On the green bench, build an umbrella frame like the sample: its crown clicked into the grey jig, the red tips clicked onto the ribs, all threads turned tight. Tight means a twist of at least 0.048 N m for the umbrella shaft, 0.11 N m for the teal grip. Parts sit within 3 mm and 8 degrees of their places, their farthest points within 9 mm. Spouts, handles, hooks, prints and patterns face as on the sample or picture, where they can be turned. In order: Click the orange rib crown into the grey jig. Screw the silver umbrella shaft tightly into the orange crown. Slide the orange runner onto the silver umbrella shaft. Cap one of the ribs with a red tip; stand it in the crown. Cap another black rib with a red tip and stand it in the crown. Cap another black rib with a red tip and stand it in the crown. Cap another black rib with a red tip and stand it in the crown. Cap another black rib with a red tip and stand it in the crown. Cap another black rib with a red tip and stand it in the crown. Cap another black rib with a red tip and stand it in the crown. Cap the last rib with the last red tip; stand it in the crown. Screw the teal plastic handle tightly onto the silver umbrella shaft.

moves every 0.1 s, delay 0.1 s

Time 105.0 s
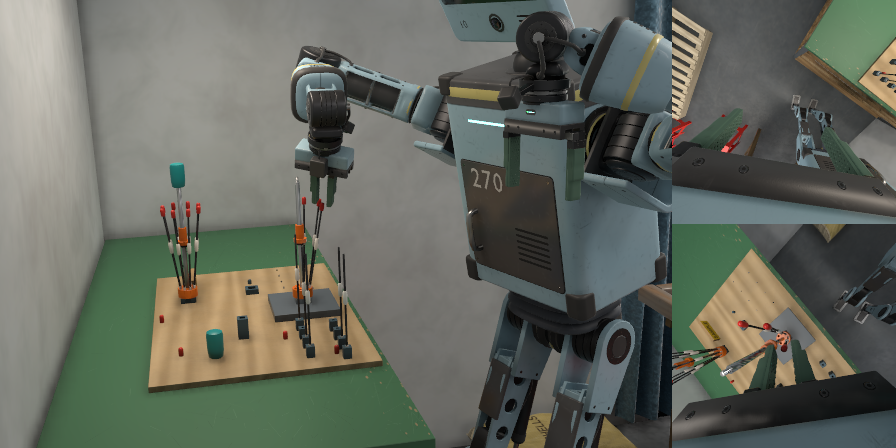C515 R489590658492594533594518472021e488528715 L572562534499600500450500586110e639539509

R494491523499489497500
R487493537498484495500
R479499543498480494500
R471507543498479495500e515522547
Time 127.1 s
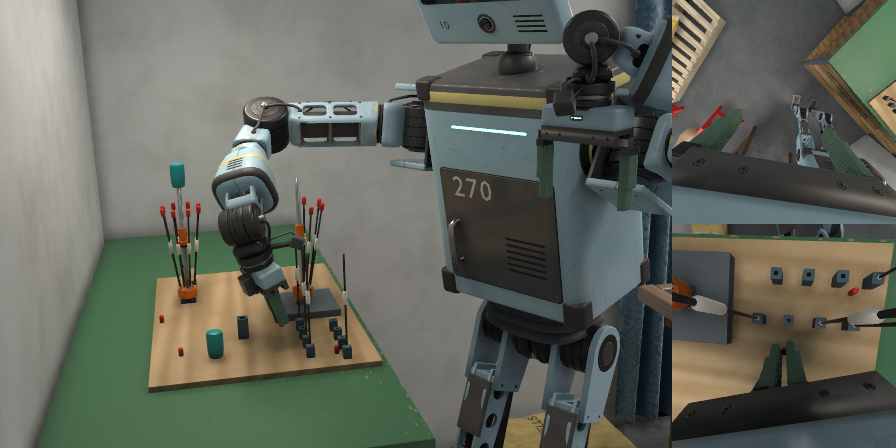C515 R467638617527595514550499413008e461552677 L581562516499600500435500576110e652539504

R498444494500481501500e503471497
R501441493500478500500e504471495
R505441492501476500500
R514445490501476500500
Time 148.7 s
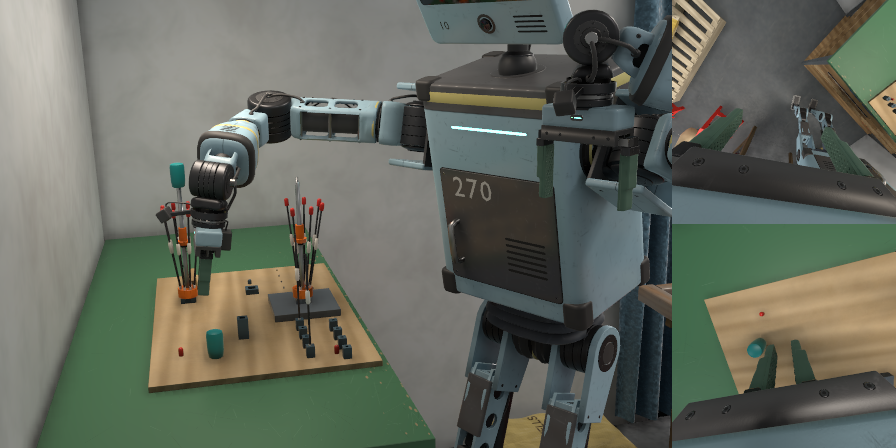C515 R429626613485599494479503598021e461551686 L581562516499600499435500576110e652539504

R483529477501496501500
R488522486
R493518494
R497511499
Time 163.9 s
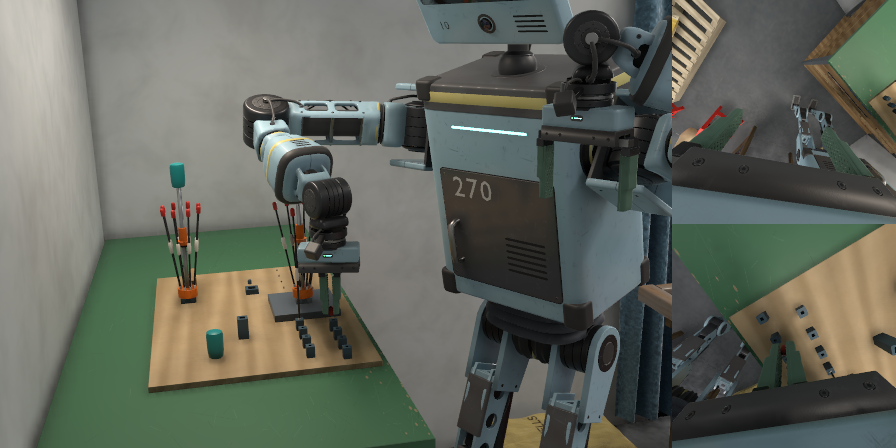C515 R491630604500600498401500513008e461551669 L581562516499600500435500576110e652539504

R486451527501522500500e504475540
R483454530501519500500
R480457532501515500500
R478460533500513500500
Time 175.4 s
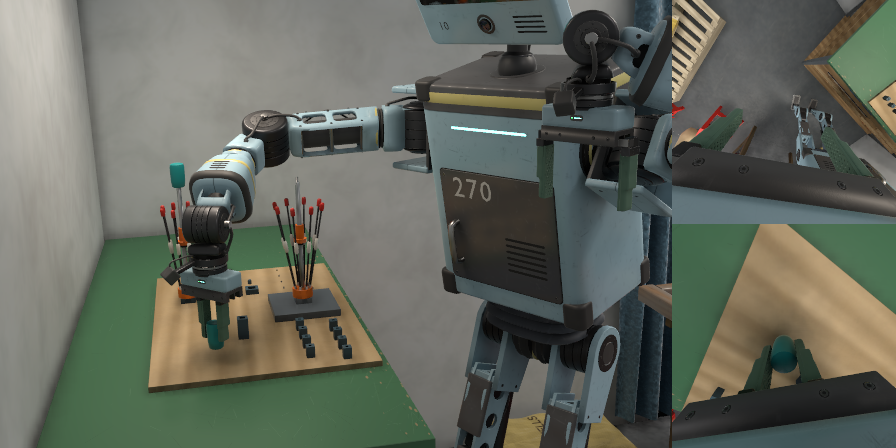C515 R437640600500600499417501556030e461559668 L581562516499600500435500576110e652539504

R514460523500498500500
R517454527
R518453529501498500500
R518452529501497499500
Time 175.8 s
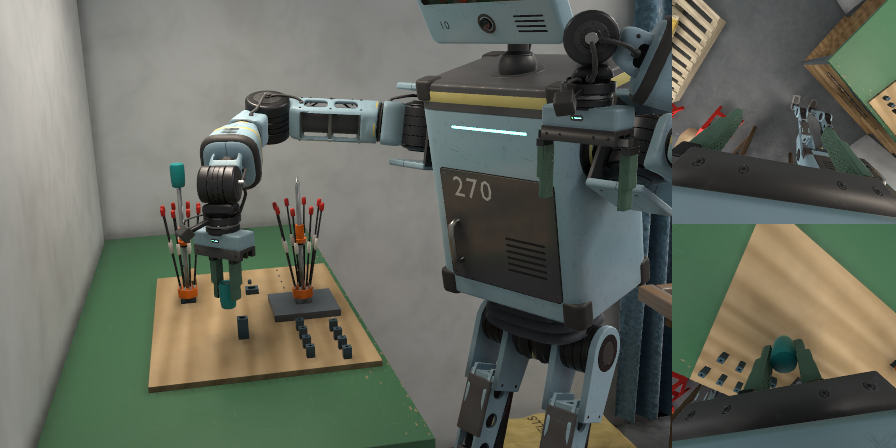C515 R444623611499600498416500555030e461550682 L581562516499600500435500576110e652539504

R518452530501495499500
R519453530500494499500e510485536
R520454531500495500500e512486535
R520456533501496500500
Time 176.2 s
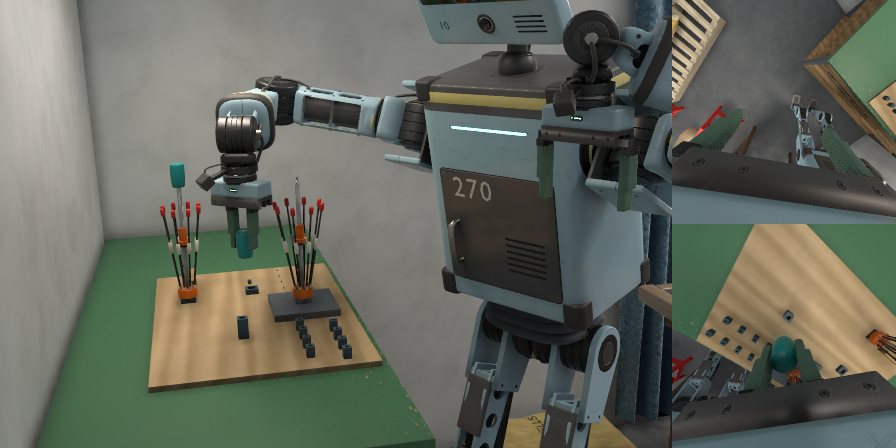C515 R453600625500600498412501548030e466542702 L581562516499600500435500576110e652539504

R521457535501496499500
R523462538501497499500
R525464540500498500500
R526467540500498499500
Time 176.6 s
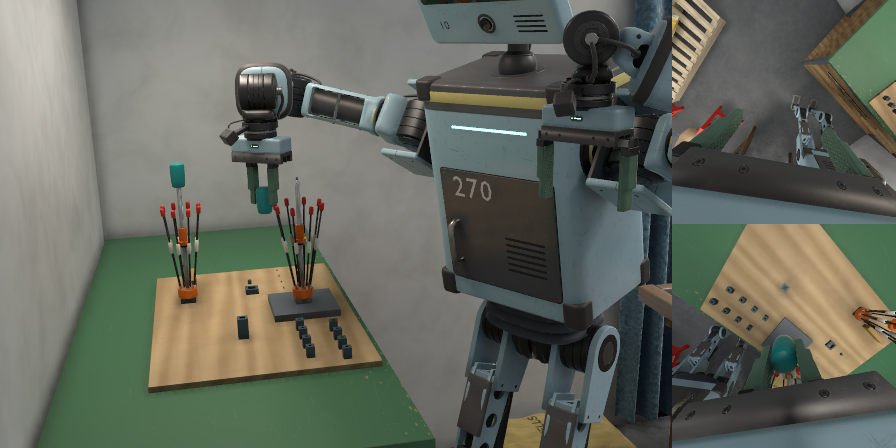C515 R463583641500600498410501543030e472542717 L581562516499600500435500576110e652539504

R525470539501498499500
R521476534
R516483526
R512488519
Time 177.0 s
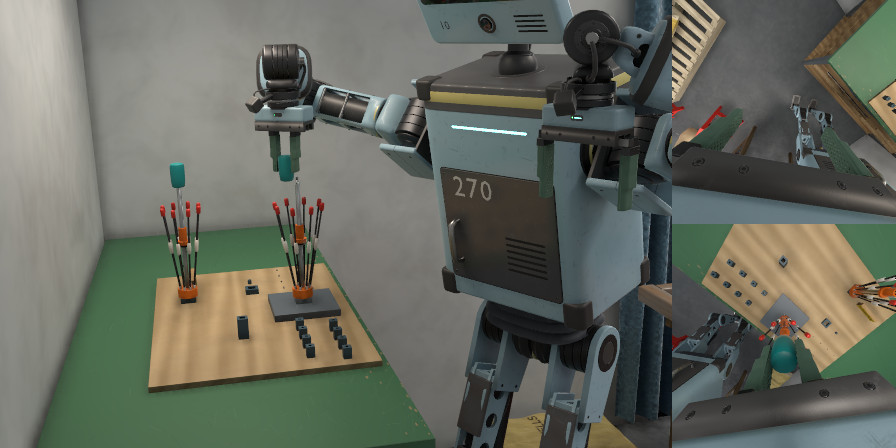C515 R472573654500600498409501542030e478545726 L581562516499600500435500576110e652539504

R509490515
R507495511500499500500
R505504507
R502508503
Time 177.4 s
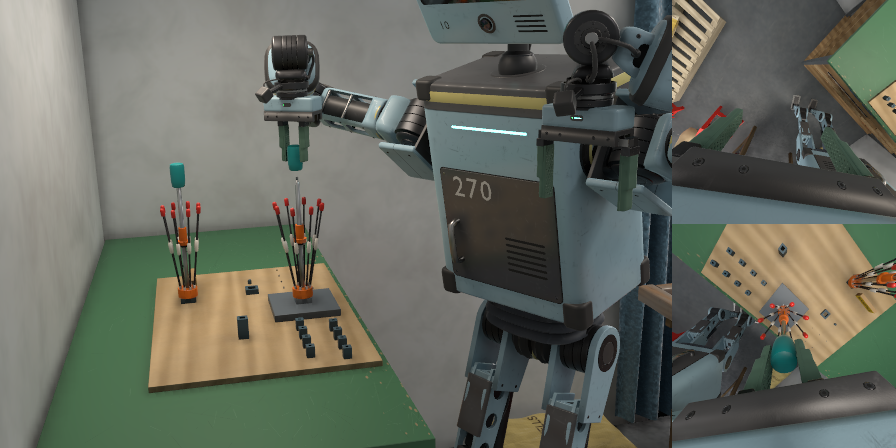C515 R476571661500600498409501541030e481548731 L581562516499600500435500576110e652539504

hold
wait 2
R500500500
hold
hold
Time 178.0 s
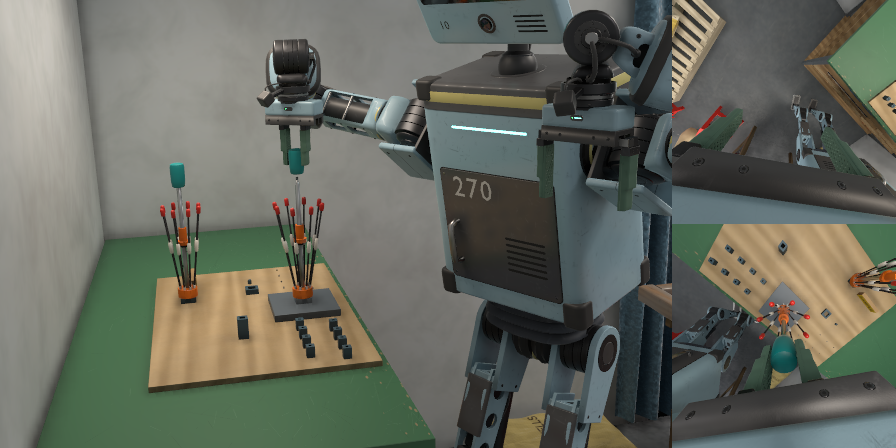C515 R476572661500600498409501541030e481549731 L581562516499600500435500576110e652539504

R500501499
R500503499
R499505499
R499506499
R500506499
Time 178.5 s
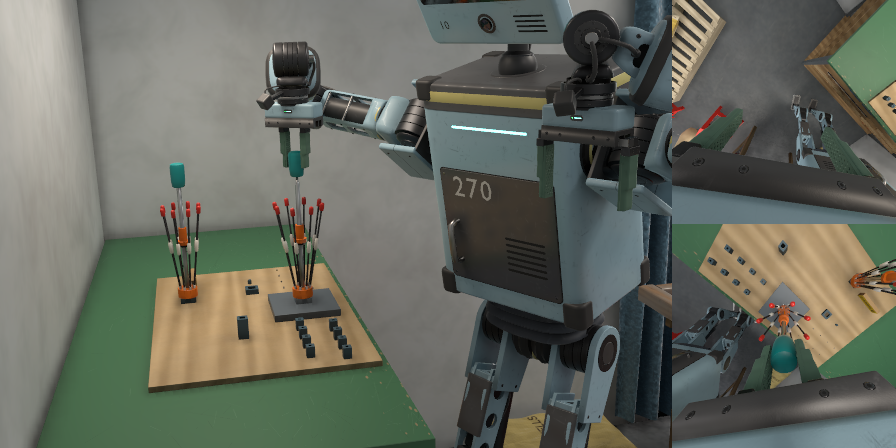C515 R476574660500600499409501541030e481549731 L581562516499600500435500576110e652539504

R500506500
R500505500
R500504500
R500500500
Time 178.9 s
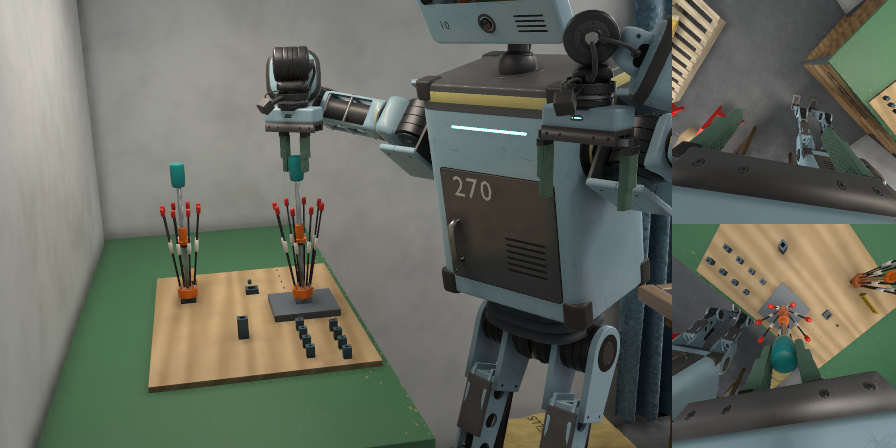C515 R476576660500600499409501541030e482550732 L581562516499600500435500576110e652539504

hold
hold
hold
hold
hold
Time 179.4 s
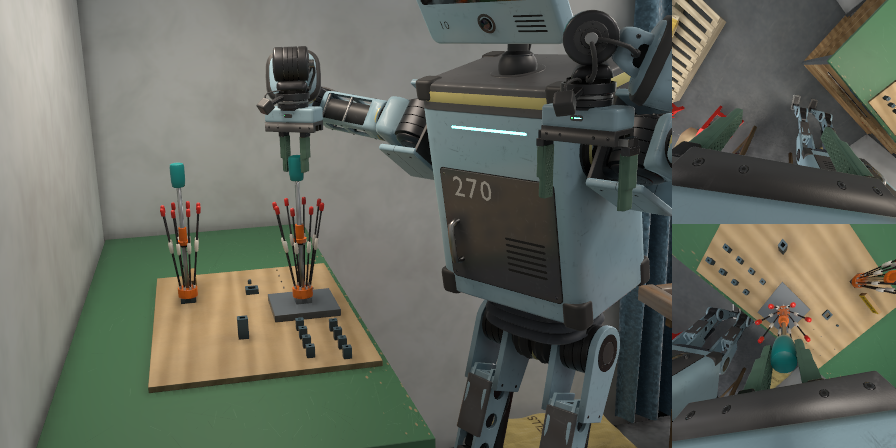C515 R476576660500600499409501541030e482550732 L581562516499600500435500576110e652539504

R500501500500524499500
R500501500500548499500
R500501500500556500500
R499501501500558500500
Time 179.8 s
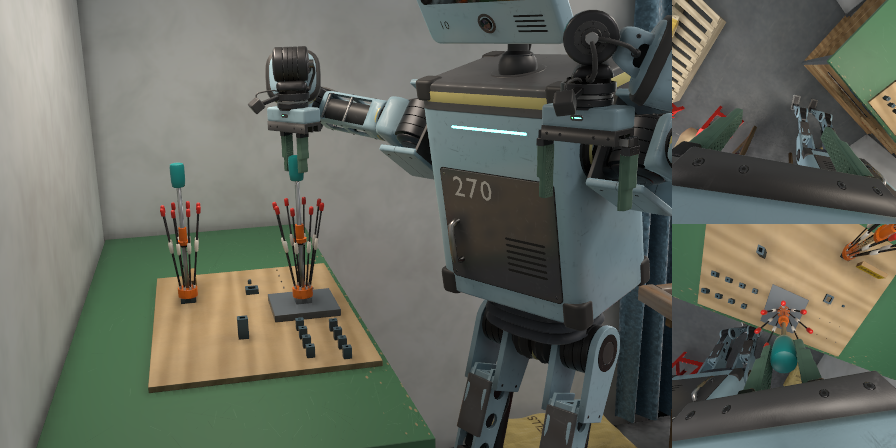C515 R476576660500600499436501576030e482550732 L581562516499600500435500576110e652539504

R499501501500558500500
R499501501499558500500
R500501501500558500500
R500501501500558500500
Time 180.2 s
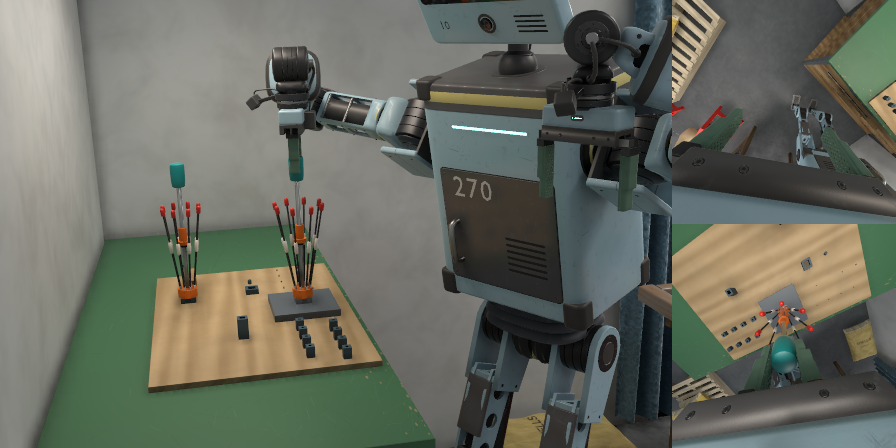C515 R476576661501600499517501599030e482551732 L582562516499600500435500576110e652539504

R500501502500557500500
R500501502500557500500
R500501502500558500500
R500501502500558500500
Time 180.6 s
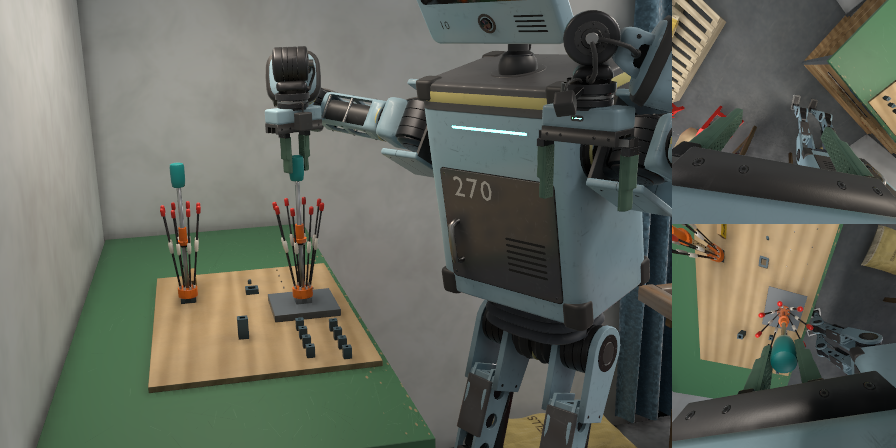C515 R476576661501600498591500542030e482551732 L581562516499600500435500576110e652539504

R500501502500558500500
R501501501500558501500
R501501501500558501500
R500501501500558500500e501498501
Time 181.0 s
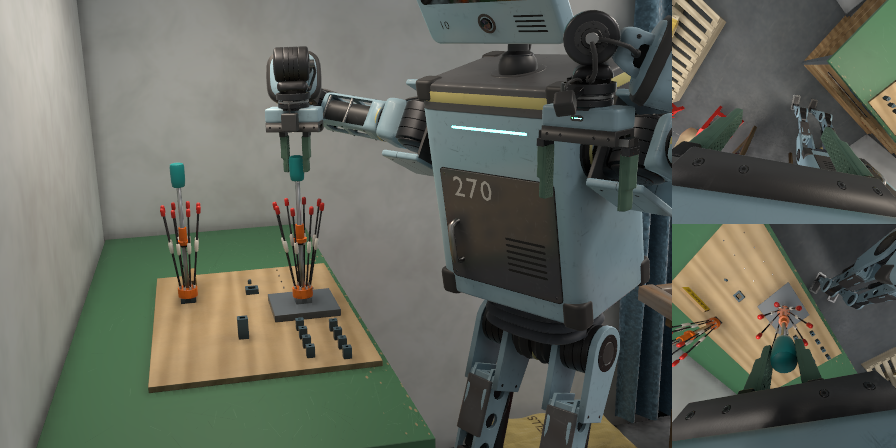C515 R476576661500600498595499468030e482551732 L581562516499600500435500576110e652539504

R500501501500557500500
R501501501501557500500
R501501501501558500500
R501501501501558500500
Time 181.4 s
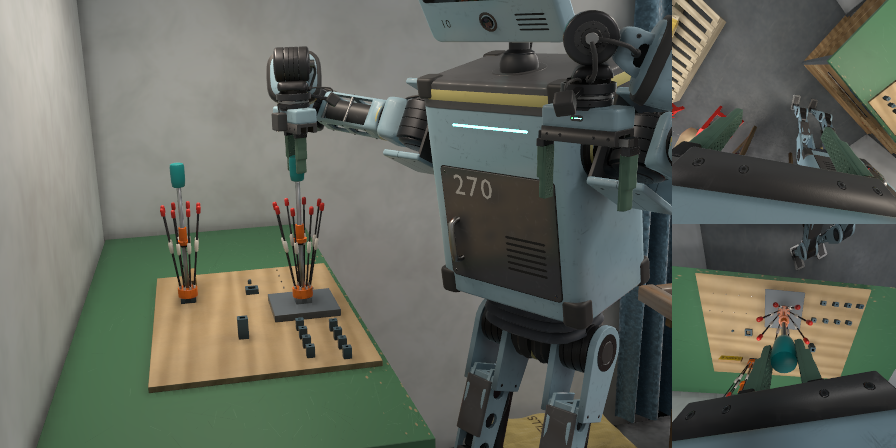C515 R476576661500600498538498408030e482551732 L581562516499600500435500576110e652538504

R501501501501558500500
R501501500501558500500
R501502500501557500500
R500502500501557499500e500497500 Le500500499
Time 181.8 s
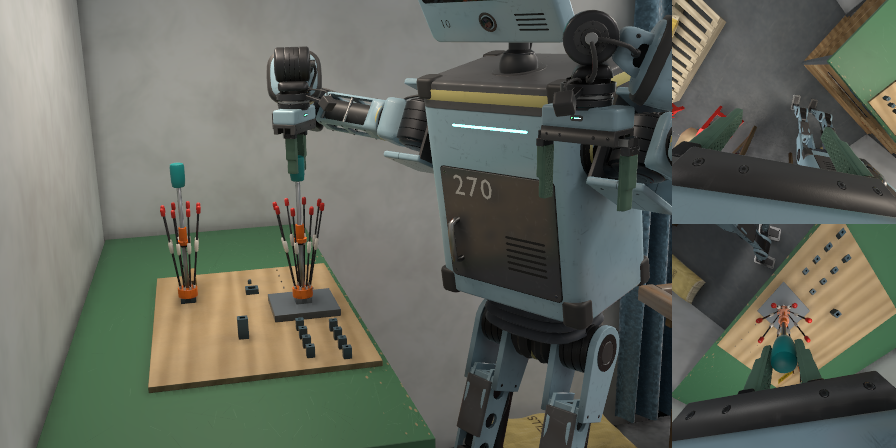C515 R476576660500600498454498411030e482551732 L581562516499600500435500576110e652538504

R500502500501557499500
R500502500501554500500
R500502500500534499500
R500501501500513499500
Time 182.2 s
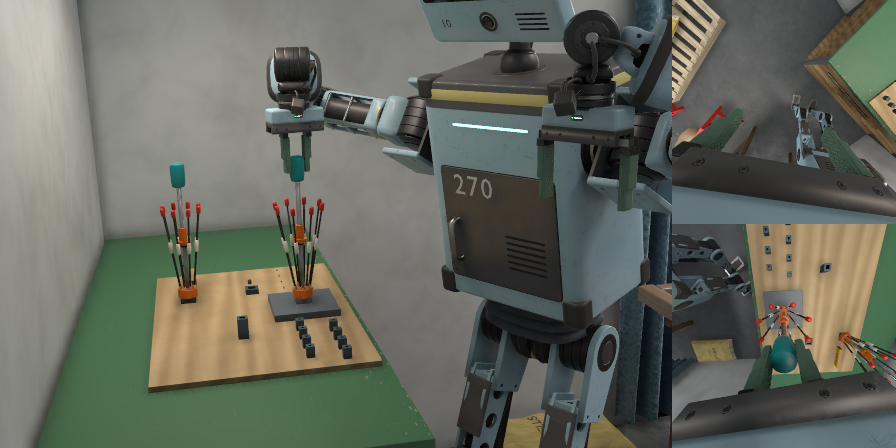C515 R476576660500600499404500473030e482550732 L581562516499600500435500576110e652538504

hold
R501501500
hold
R501502500501499499511
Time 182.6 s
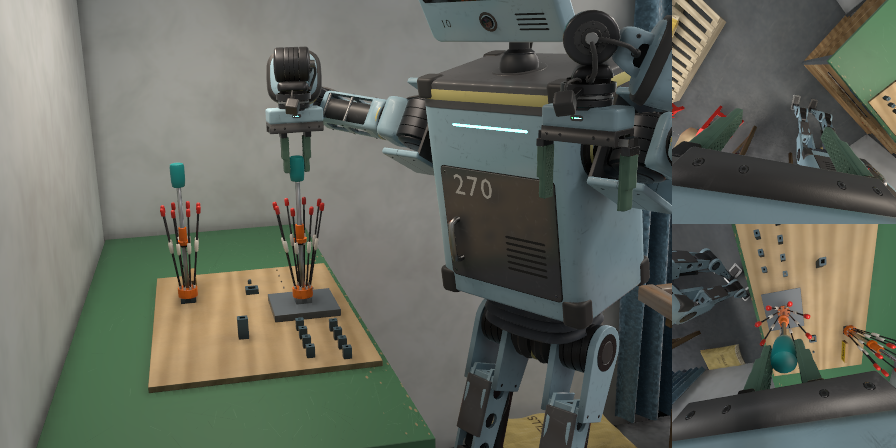C515 R476576660500600499403500475030e482550732 L581562516499600500435500576110e652538504

hold
R500501500
hold
R500499500500496500500
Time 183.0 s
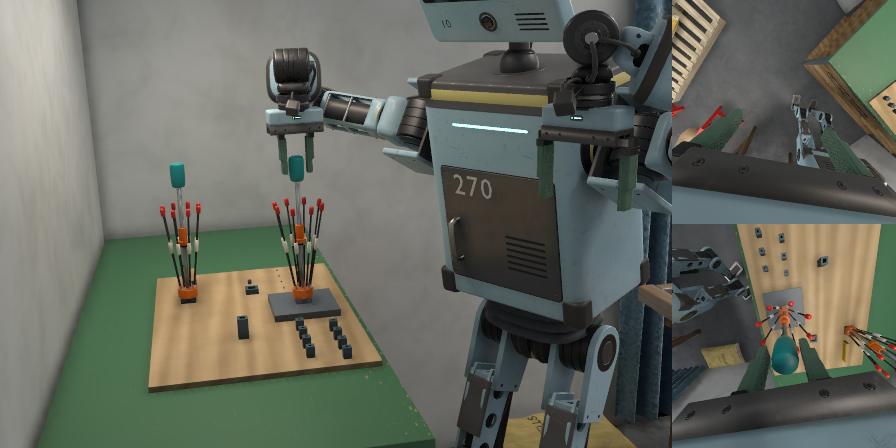C515 R476576660501600499403501475041e481550732 L581562516499600500435500576110e652538504

R500500500500477500500
R500500501500456500500
R501500501500446500500
R501500501500445500500
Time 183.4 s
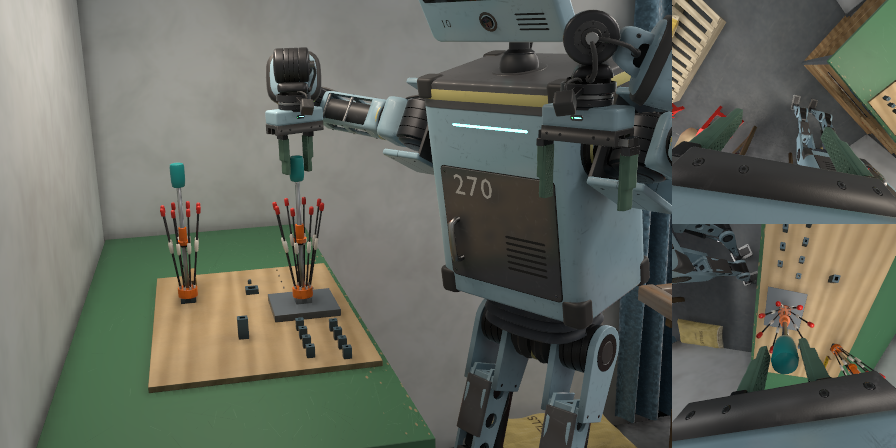C515 R476576661500600499423500436041e482550732 L581562516499600500435500576110e652538504

R500500501500444500500
R500500501500444500500
R500500501499445500500
R500500501500444500500
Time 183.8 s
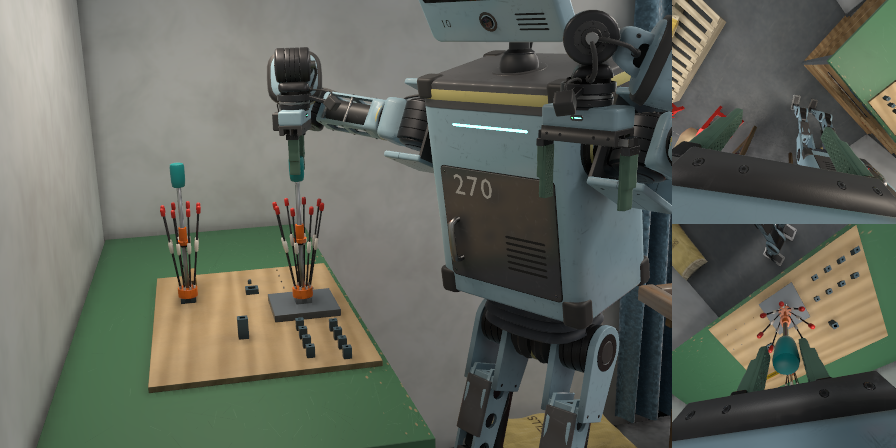C515 R476576661500600499506499400041e482551732 L581562516499600500435500576110e652538504

R500500500500444500500
R499500500500444500500
R499500500500444500500
R499500501500444500500
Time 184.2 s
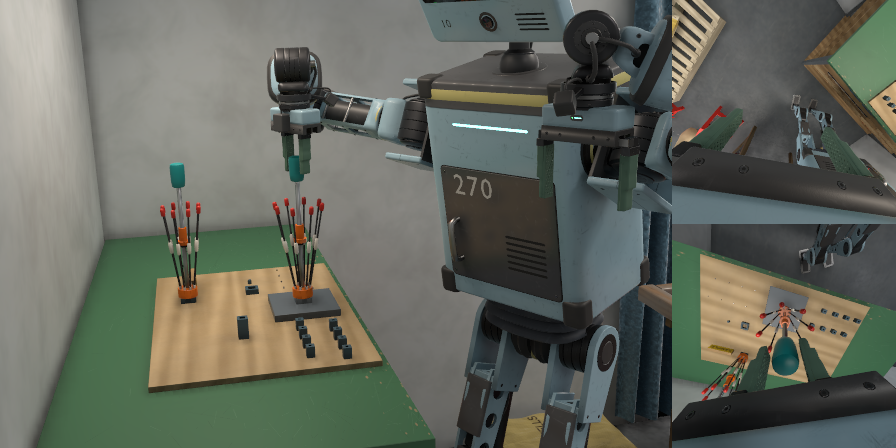C515 R476576661500600499578499438041e482551732 L581562516499600500435500576110e652538504

R499500500500444500500
R499500500500444500500
R499500500500444500500
R499500500500445500500
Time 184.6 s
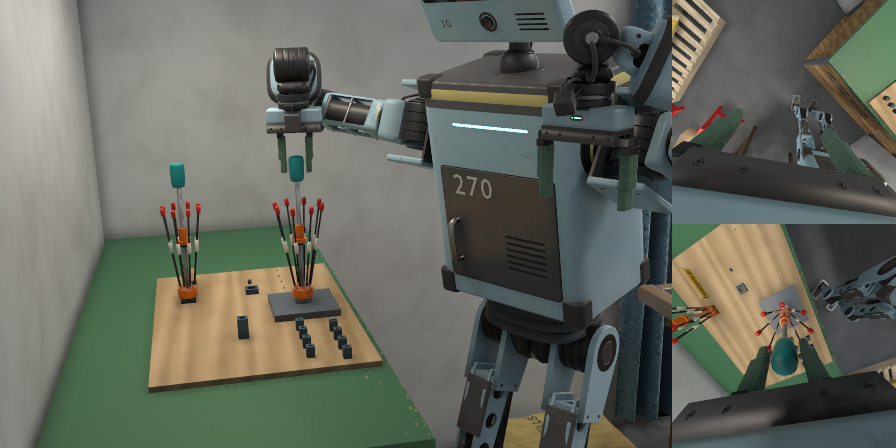C515 R476576661500600499599500517041e482551732 L581562516499600500435500576110e652538504

R499500499500445500500
R500501499500444500500e500498501
R500500499500444500500
R500500499500445500500
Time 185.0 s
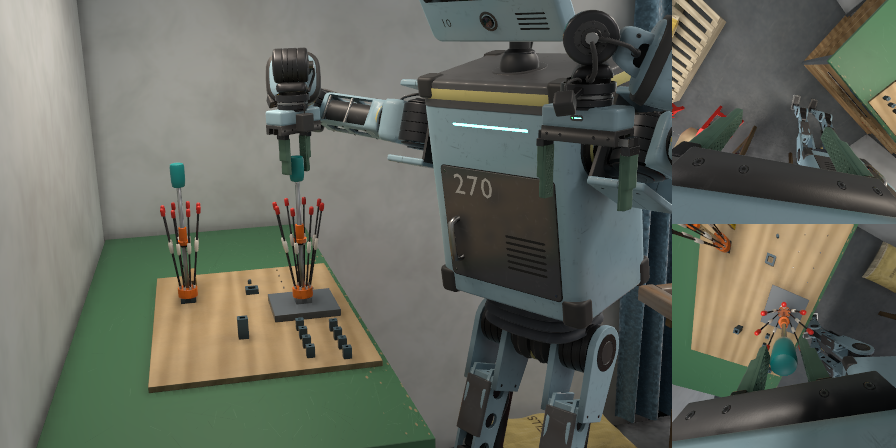C515 R476576661500600498563501578041e482551732 L581562516499600499435500576110e652538505

R500501499500444500500
R500500499500444500500
R500500500500444500500
R500500499500445500500
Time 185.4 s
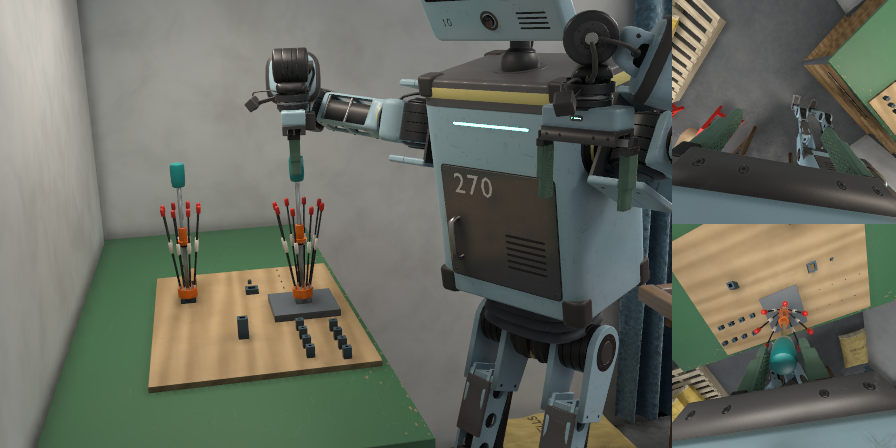C515 R476576661501600498474502597041e482551732 L581562516499600500435500576110e652538505

R501500499500445500500
R501500499500448500500e499498500
R500500500500467500500
hold
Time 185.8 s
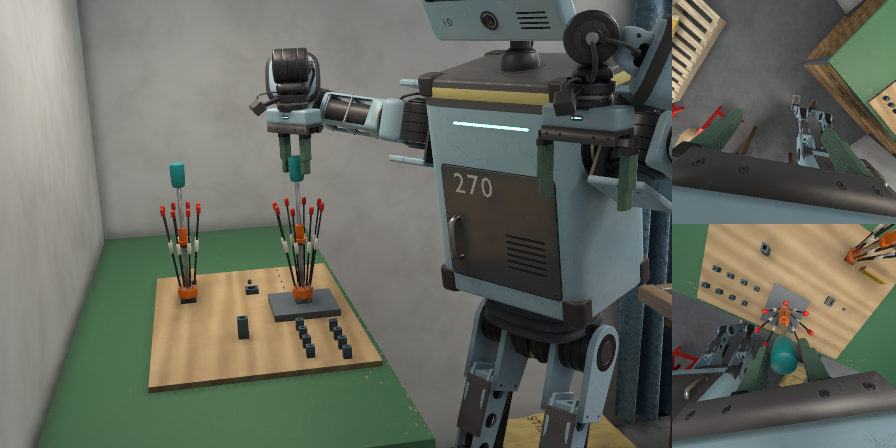C515 R476576660501600498418501558041e482551732 L581562516499600500435500576110e652538505

hold
hold
R500500500500500500486
hold
hold
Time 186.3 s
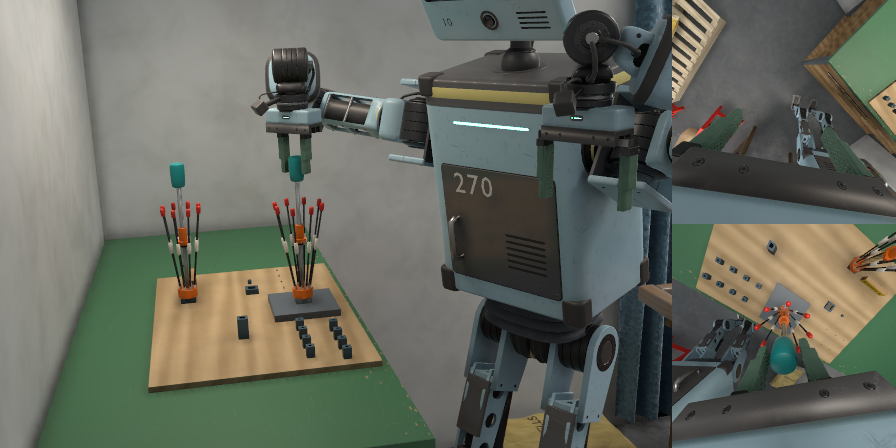C515 R476576660501600499418501557034e482551732 L581562516499600500435500576110e652538505

hold
R500500500500504500500
R500500500500523500500
R500500501500544500500
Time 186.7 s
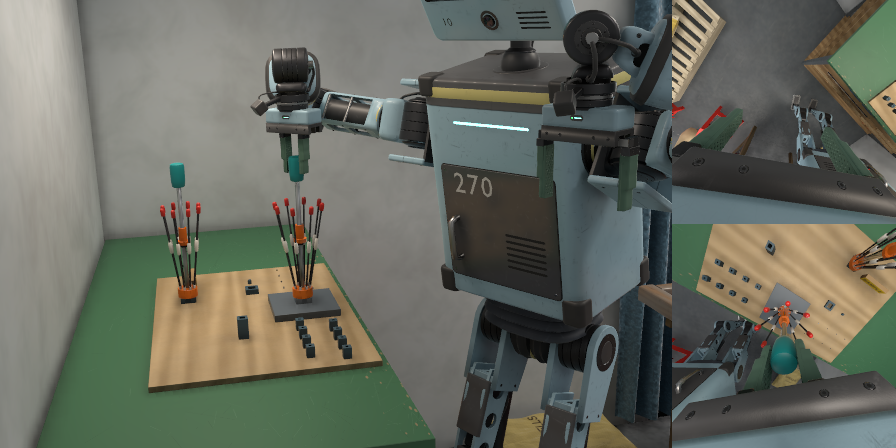C515 R476576660501600499421502562031e482551732 L581562516499600500435500576110e652538505

R499500501500554500500
R499500501500556500500
R500500501501555500500
R500500501501556500500
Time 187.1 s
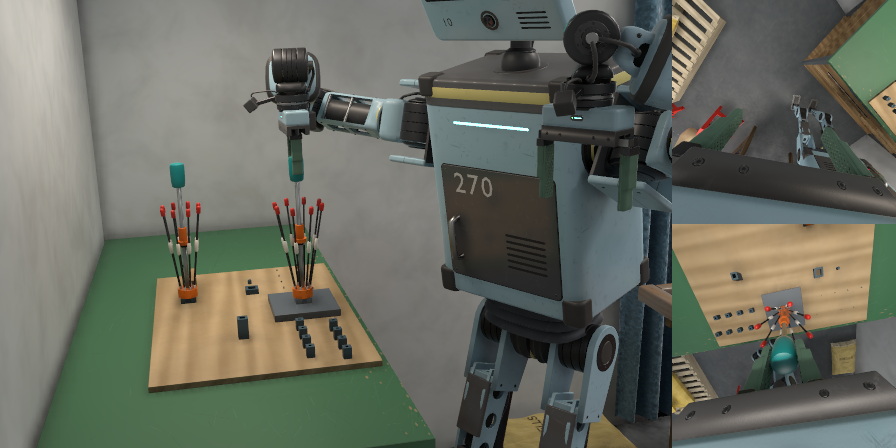C515 R476576661501600498499502600031e482551732 L581562516499600500435500576110e652538505

R500500501500556500500
R500500502500556500500
R500500502500556500500
R500500501500556500500
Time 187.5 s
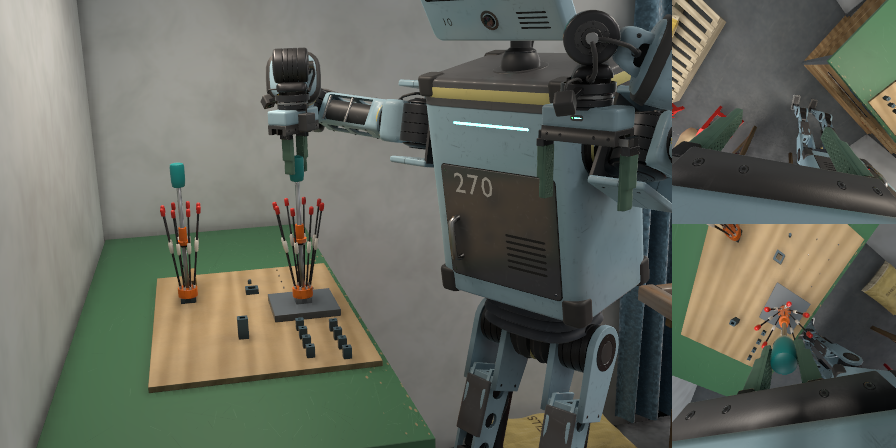C515 R476576661500600498574501568031e482551732 L581562516499600500435500576110e652538505

R500500501500556499500
R501500502500556499500
R501500501500555500500
R501500501500555500500
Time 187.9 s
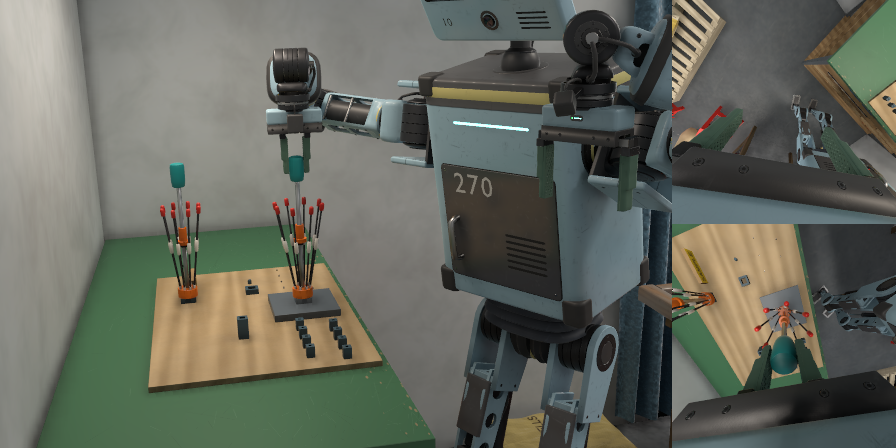C515 R476576661500600498600500501031e482552733 L581562516499600500435500576110e652538505

R501500501500556500500
R501500501500556500500
R501500501500556500500
R501500501500556500500
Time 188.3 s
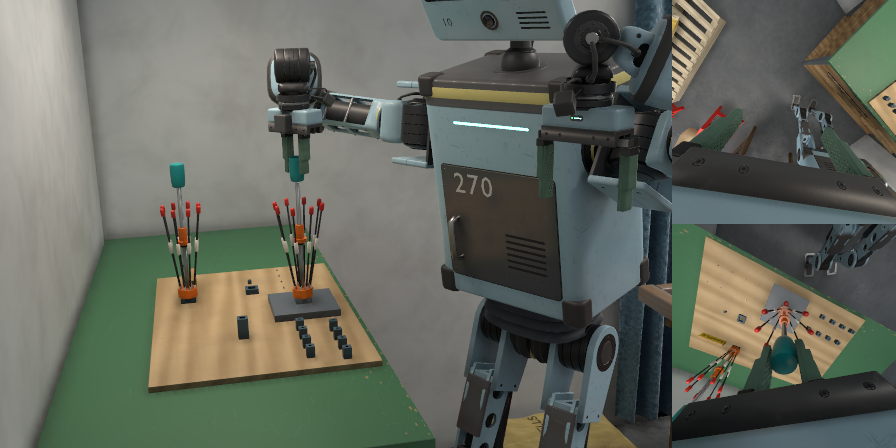C515 R476576661500600498560499420031e482552732 L581562516499600500435500576110e652538505

R501500500500556500500e500498500
R501500500500556500500
R501500500500556500500
R501500500500556499500
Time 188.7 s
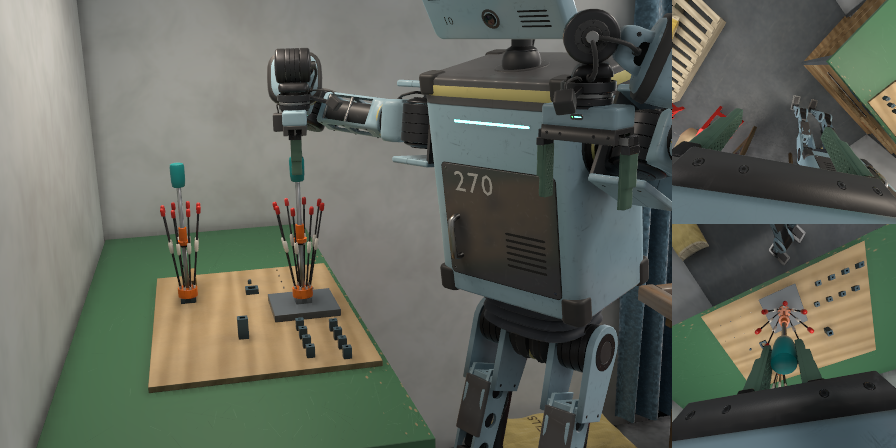C515 R476576661500600499481499402031e482551732 L581562516499600500435500576110e653537505

R501500500500556499500
R500500500500556500500
R500500500500556500500
R500500500500552500500
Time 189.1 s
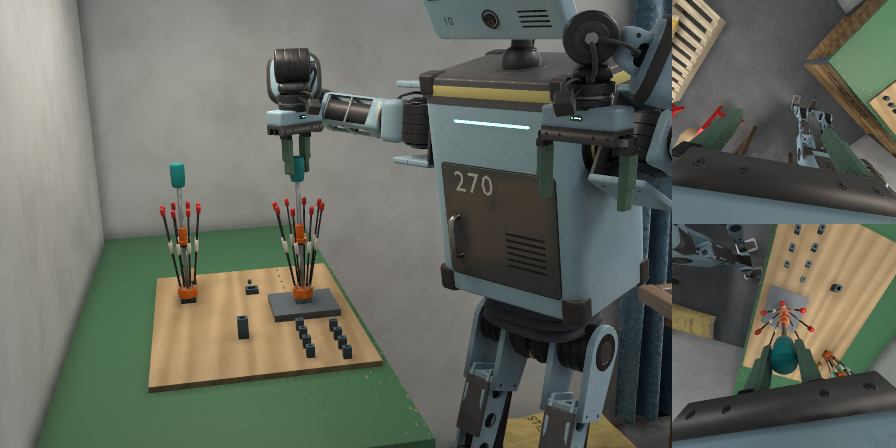C515 R476576661500600499420499440031e482551732 L581562516499600500435500576110e653537505

R500500500500532500500
R500500500500511500500
R500500500500502500500
hold
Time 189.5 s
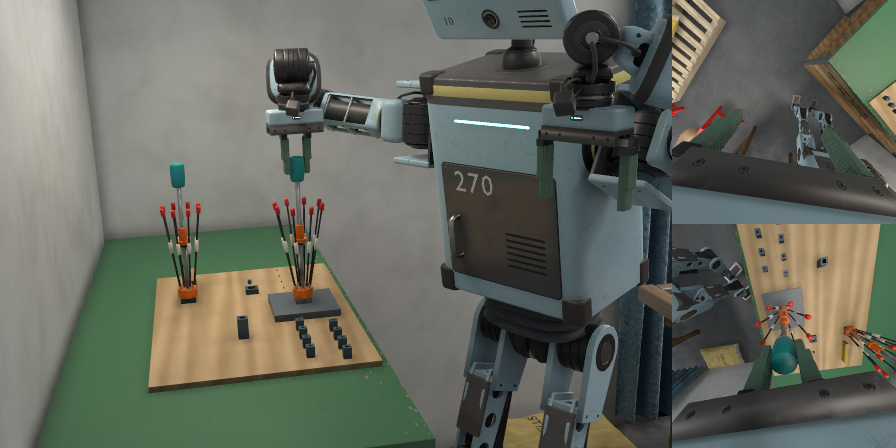C515 R476576661500600499403500475031e481551732 L581562516499600500435500576110e653537505

hold
R500500500500500500511
hold
hold
hold
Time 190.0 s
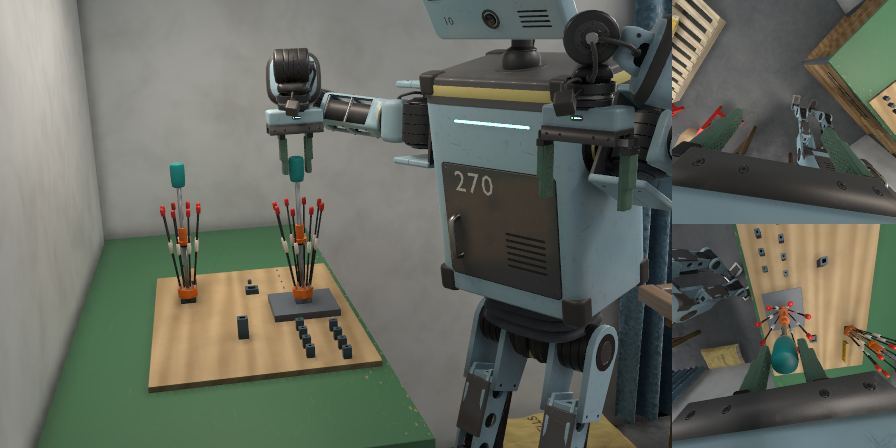C515 R476576660500600499403500475042e481551731 L581562516499600500435500576110e653537505

R500500500500496500500
R501500500500477500500
R501500500500456500500
R501500501500446500500
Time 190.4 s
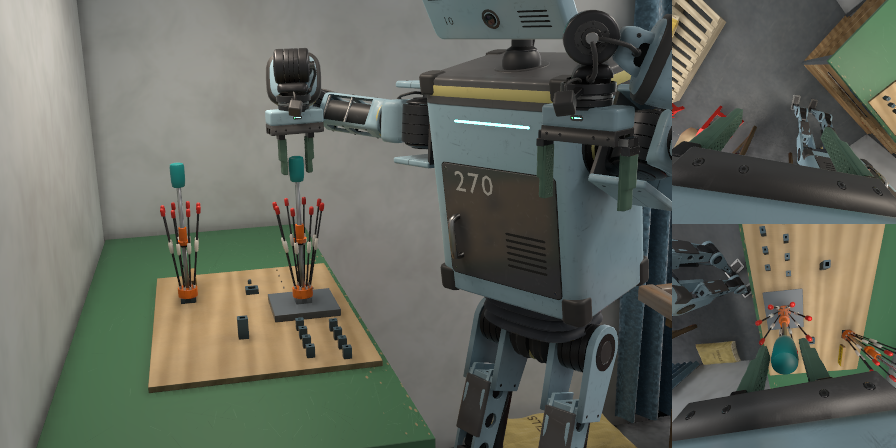C515 R476576660500600499412500453042e481552731 L581562516499600500435500576110e653537505

R500500501500444500500
R500500501500444500500
R500500501500445500500
R500500501500444500500
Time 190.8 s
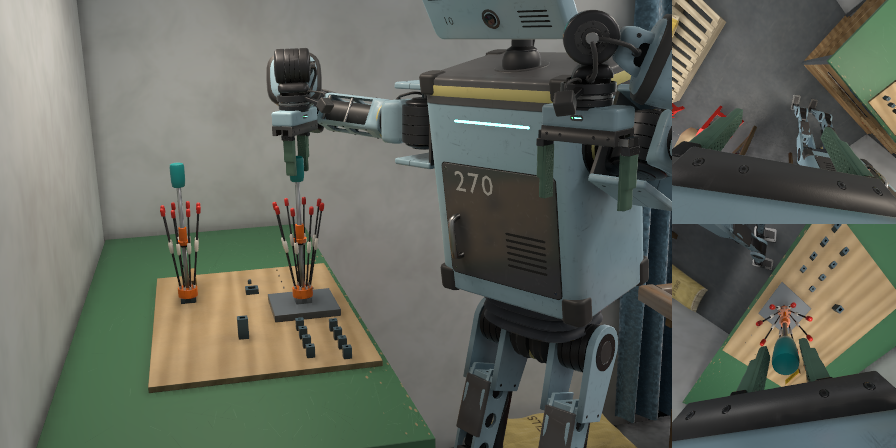C515 R476576661500600499475499403042e482552732 L581562516499600500435500576110e653537505

R500500501499444500500
R500500501499444500500
R499500501500445501500
R499500500500445501500
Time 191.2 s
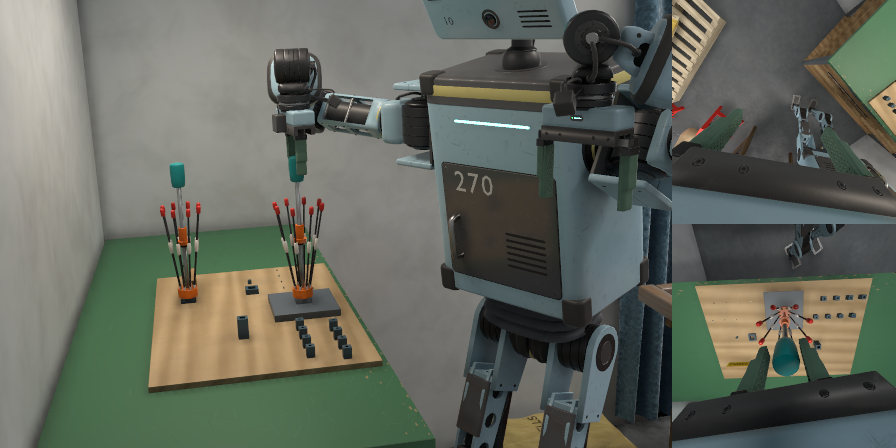C515 R476576661500600498555498416042e482552732 L581562516499600500435500576110e653537505

R499500500500444500500
R499500500500444500500
R499500500500444500500
R500500500500444500500
